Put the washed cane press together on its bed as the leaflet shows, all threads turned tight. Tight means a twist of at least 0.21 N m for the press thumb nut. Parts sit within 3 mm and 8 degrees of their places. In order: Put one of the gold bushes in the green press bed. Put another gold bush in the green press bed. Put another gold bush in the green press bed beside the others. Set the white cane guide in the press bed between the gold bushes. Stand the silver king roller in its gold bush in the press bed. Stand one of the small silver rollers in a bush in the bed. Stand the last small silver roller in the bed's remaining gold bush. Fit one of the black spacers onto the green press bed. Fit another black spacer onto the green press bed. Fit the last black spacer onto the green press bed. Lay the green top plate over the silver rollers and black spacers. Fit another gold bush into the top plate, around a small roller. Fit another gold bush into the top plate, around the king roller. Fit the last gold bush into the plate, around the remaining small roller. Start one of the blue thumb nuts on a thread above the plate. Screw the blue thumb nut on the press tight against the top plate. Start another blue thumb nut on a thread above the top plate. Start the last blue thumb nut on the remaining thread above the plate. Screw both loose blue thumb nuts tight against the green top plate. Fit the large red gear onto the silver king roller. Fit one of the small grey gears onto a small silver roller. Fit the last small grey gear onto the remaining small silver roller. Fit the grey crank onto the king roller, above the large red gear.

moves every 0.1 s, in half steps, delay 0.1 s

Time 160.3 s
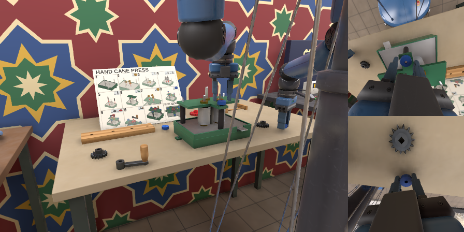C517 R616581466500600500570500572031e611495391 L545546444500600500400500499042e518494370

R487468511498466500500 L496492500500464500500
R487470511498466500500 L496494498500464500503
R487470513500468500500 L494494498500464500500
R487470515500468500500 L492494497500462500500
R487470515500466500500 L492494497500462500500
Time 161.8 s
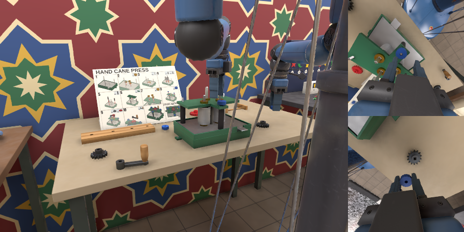C517 R609564473500600500511500599031e612495394 L540542443500600500451500413045e516495367

L492498495498464500500
L492498497500464500500
L492498497500462500500
L492498497500462502500
L492498497500464502500
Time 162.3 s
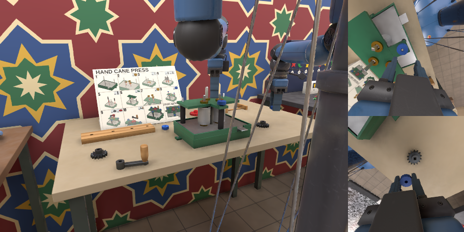C517 R609564473500600500511500599031e612495394 L538542442500600500484500401048e516495366

L490498497500464500500
L490498497500464500500
L492500495500464500500
L492500495500464500500
L492498497500464500500
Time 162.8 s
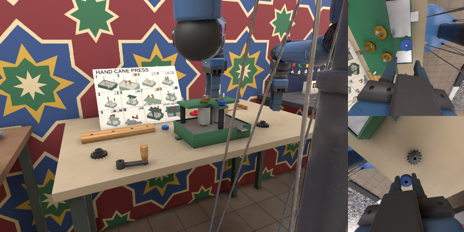C517 R609564473500600500511500599031e612495394 L536541441500600500520500402048e515495365

L492498497500464500500
L492500497500464500500
L492500497500464500500
L492500497500464500500
L492500495500464500500
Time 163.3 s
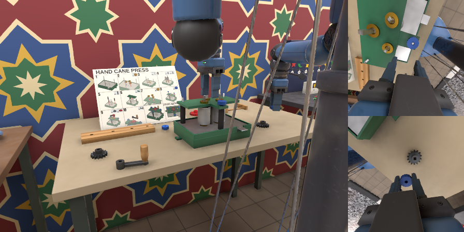C517 R609564473500600500511500599031e612495394 L533541440500600500552500415048e515495364

L492500495500464500500
L490498497500462500500
L490498497500462500500
L492500497500464500500
L492500497500464500500
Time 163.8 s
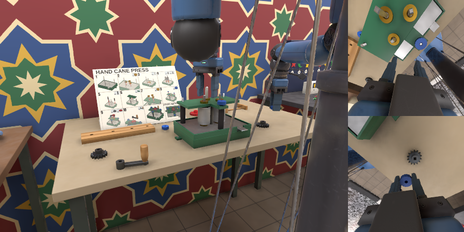C517 R609564473500600500511500599031e612495394 L531541439500600500579500438048e514495362

L492500497500464500500
L492500497500464500500
L492500497500464500500
L492500495500464500500
L492500495500464500500
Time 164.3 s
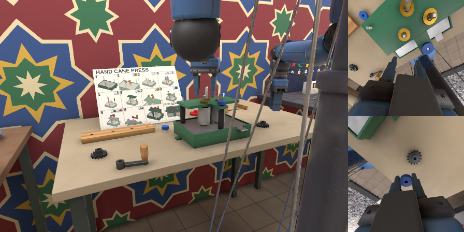C517 R609564473500600500511500599031e612495394 L529541439500600500595500469048e514495361

L492500497500464500500
L492500497500466500500
L492500497500470502500
L494498500500476502500
L496498500500480500500
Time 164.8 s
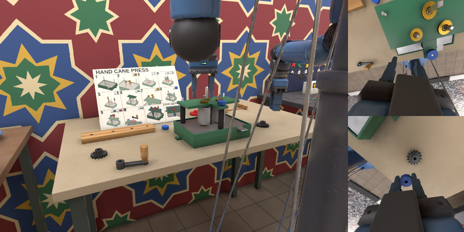C517 R609564473500600500511500599031e612495394 L527541438500600500600500502048e513495360

L496500500500482500500
L498500498500490500500
L498500498500496500500
hold
L500500500
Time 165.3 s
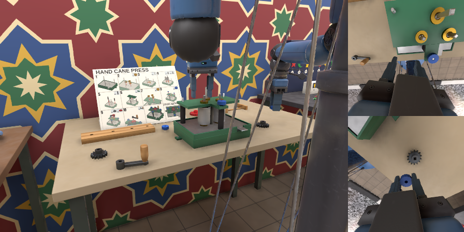C517 R609564473500600500511500599031e612495394 L526541438500600500599500514048e513495360

hold
B505504500
B513512500
B522520500
B528526500
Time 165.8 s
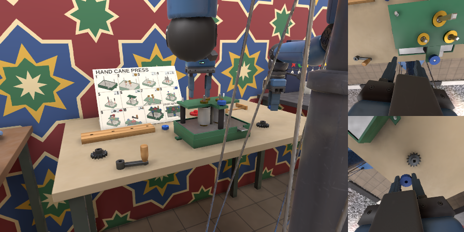C517 R605564475499600500511500599031e609495396 L523541439499600500599501515048e510495361

B532530501
B533531501
B531528500
B525523500
B518517500
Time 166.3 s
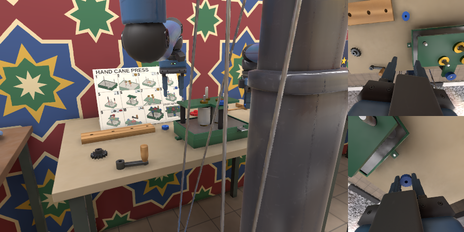C517 R582564485501600500511500599031e588495405 L499542449500600500599500515048e489495370

B509509500
hold
hold
hold
hold
